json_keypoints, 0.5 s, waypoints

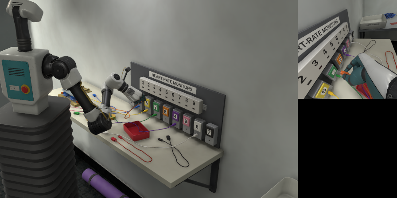R 384 -484 1043, 66 -29 -69, -51 -85 -12, 0, tips 16 36 124, 16 56 126, 6 45 63, -10 43 55, -22 42 51. Base. Camera -1326 -928 1829, 89 21 -41, 24 -97 1
{"arm": {"points": [305.2, -448.5, 1126.4, 389.0, -475.3, 1044.2, 378.9, -492.4, 1041.9], "thumb": [16.0, 36.3, 124.4], "index": [16.0, 56.3, 125.7], "middle": [6.3, 44.9, 62.6], "ring": [-10.2, 42.7, 55.4], "little": [-22.2, 41.8, 50.6]}, "base": [0.0, 0.0, 0.000]}

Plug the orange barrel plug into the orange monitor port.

{"arm": {"points": [307.5, -519.5, 1044.6, 368.5, -550.2, 945.4, 357.4, -566.9, 945.8], "thumb": [19.8, 68.3, 109.5], "index": [23.0, 24.3, 107.7], "middle": [6.3, 45.0, 62.6], "ring": [-9.6, 41.4, 56.7], "little": [-21.6, 41.7, 50.9]}, "base": [-0.1, 0.6, 0.000]}
